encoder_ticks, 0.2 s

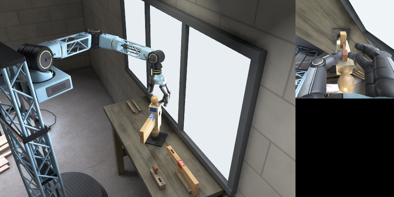R joints -23 97 -83 101 86 75 -8, 619 -338 264, -17 -20 -97, 39 -91 12, 12, tips 0 -18 176, 30 38 178, 0 18 175, -30 58 178. Torso joints 729. Camera -469 -1340 1221, 60 60 -54, 70 -72 -2
1783,3151,1105,3194,3024,2905,1955,12,0,-18,176,30,38,178,0,18,175,-30,58,178,729

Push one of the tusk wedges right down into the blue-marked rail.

1784,3156,1116,3190,3030,2896,1958,0,0,-1,169,30,39,178,0,0,167,-30,59,178,729
